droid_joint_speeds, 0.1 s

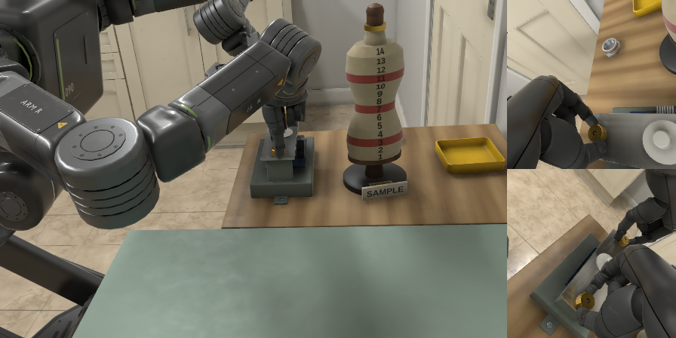R joints 87 39 -72 96 108 -75 -48, 472 -87 96, 0 0 -100, -20 98 0, 8, tips 15 31 124, 15 63 125, 6 45 63, -10 43 56, -22 42 51. L joints 103 23 -93 115 60 -106 120, 475 69 97, 0 -1 -100, -85 -52 1, 8, tips 14 -30 124, 15 -62 125, 7 -45 63, -10 -43 56, -22 -42 51. Torso joints 182. Base. Camera 560 -923 518, -14 87 -48, 99 10 -10

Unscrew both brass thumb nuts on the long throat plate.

[0.11, -0.56, -0.06, -0.77, 0.32, -1.06, -1.58, 1.00, 0.000, 0.000, 0.000, 0.000, 0.000, 0.000, 0.000, 0.000, 0.000, 0.000, 0.000, 0.000, 0.000, 0.000, 0.000, 0.43, -0.47, -0.51, -0.70, 1.10, -0.08, 1.51, 1.00, 0.000, 0.000, 0.000, 0.000, 0.000, 0.000, 0.000, 0.000, 0.000, 0.000, 0.000, 0.000, 0.000, 0.000, 0.000, 0.002, 0.000, 0.000, 0.00]
